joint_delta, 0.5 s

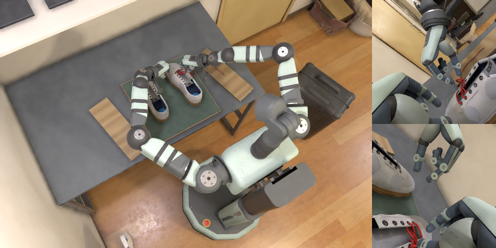R joints 114 25 56 93 22 5 -54, 599 -25 888, 13 17 -98, 78 59 21, 5, tips 12 26 104, 13 52 105, 6 37 62, -8 33 56. L joints 99 34 80 73 35 -32 -102, 608 71 920, 7 -28 -96, -33 90 -29, 9, tips 12 -24 105, 13 -55 106, 5 -36 62, -8 -34 55. Torso joints 639. Base. Camera -35 455 2260, 26 -23 -94, -52 -85 6

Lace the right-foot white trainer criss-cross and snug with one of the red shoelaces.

R544370521499732592765500t500500500i500500500m500500500r500500500 L500500500500500500500499t500500499i500500500m500500500r500500499 B500500500
